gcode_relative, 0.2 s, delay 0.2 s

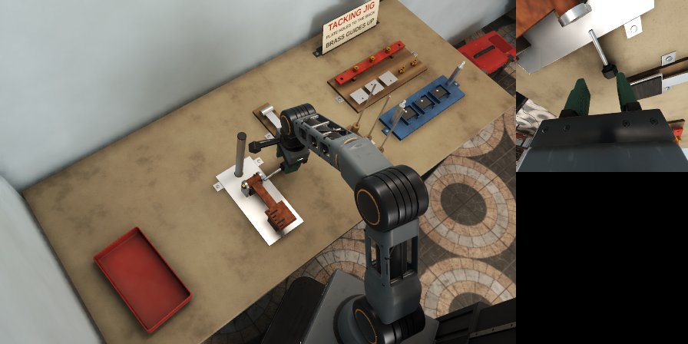R 424 -282 73, 0 1 -100, 77 -64 -1, 44. Base. Camera 295 304 1088, 16 -45 -88, -88 -47 8

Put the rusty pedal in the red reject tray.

G91 G1 X-3.1 Y20.1 Z7.8 A0.4 B0.3 C-14.1 S44.3
